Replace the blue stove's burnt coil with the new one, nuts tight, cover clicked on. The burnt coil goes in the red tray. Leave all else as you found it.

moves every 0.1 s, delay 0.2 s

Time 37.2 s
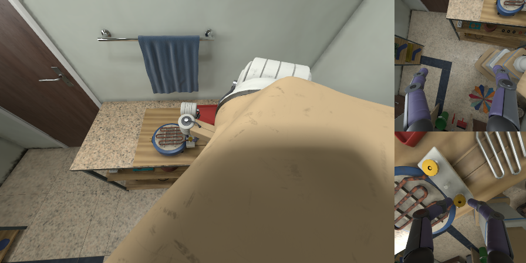C555 R491666350500600500574500433030t500476646i500523646e538609308 L408550200475590535595515529126t500575646i500426647e454485118 E437555

R501501499500511500500
hold
hold
hold
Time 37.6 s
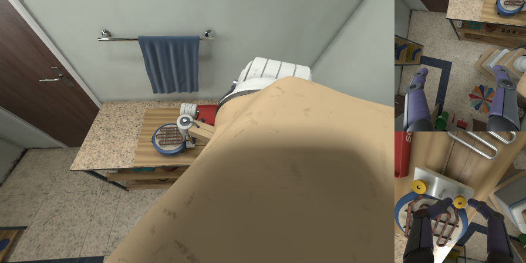C555 R491667350500600500542500409030t500476646i500523646e537609308 L408550200475590535595515529126t500575646i500426647e454485118 E437555

R502500500t500505500i500496500
hold
Rt500505500i500496500
Rt500503499i500494499
Rt500509497i500485495
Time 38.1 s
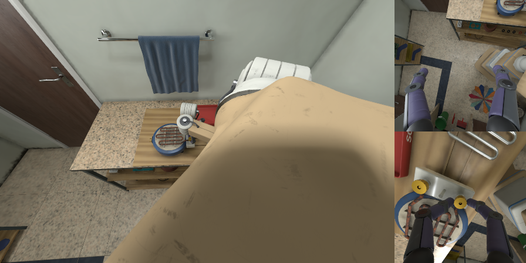C555 R491667350500600500543500410023t500481646i500520647e537609308 L408550200475590535595515529126t500575646i500426647e454485118 E437555

R502500499500496500500t500515494i500477490
R502500500500477500500t500516493i500476489
R501500500500456500500t500517493i500476489
R501500499500447500500t500516494i500476490
R502500499500444500500
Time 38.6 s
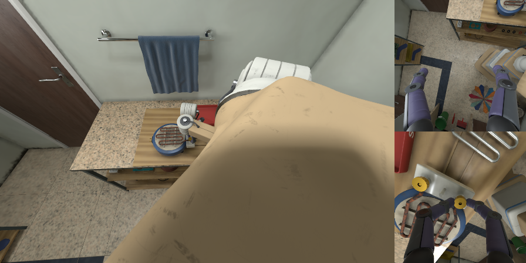C555 R491667350500600500556499417019t500482645i500518646e537609307 L408550200475590535595515529126t500575646i500426647e454485118 E437555

R502500499500445501500
R502500499500445501500
R502500499500446501500t500514494i500479491
R502500499500444500500t500513495i500482493
